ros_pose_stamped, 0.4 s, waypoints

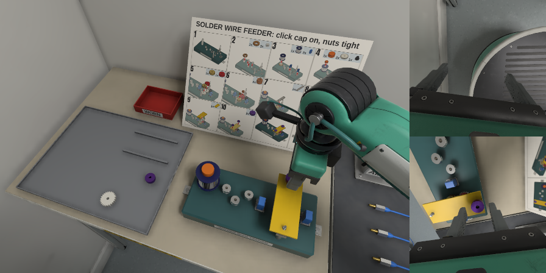R 526 -301 988, 1 0 -100, 99 -16 1, 43. L 185 246 433, 16 -1 -99, -20 -98 -2, 110. Camera 262 -185 1434, 58 16 -80, 22 -97 -3
right_pose: {position: {x: 0.5265, y: -0.3010, z: 0.9879}, orientation: {x: 0.760, y: 0.649, z: 0.001, w: 0.004}}
right_gripper: {position: 0.0431}
left_pose: {position: {x: 0.1847, y: 0.2463, z: 0.4327}, orientation: {x: -0.992, y: 0.101, z: -0.078, w: 0.003}}
left_gripper: {position: 0.1100}

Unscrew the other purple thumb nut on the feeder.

right_pose: {position: {x: 0.5256, y: -0.2990, z: 0.9686}, orientation: {x: 0.759, y: 0.651, z: 0.001, w: 0.003}}
